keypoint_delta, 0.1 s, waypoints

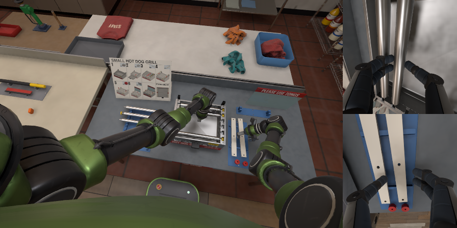R 466 957 331, 0 100 0, 99 0 -12, 53, tips 0 -36 145, 12 35 147, -12 35 147. L 182 892 476, 7 91 42, -15 42 -89, 22, tips 0 19 145, 12 -20 146, -12 -20 146. Base. Camera 1015, 0 89 47, 100 0 0

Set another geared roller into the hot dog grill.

R499499499501501500501500502t500500500i500500500m500500500 L486456493499505492503496509t500506500i500493500m500493500 B500501500
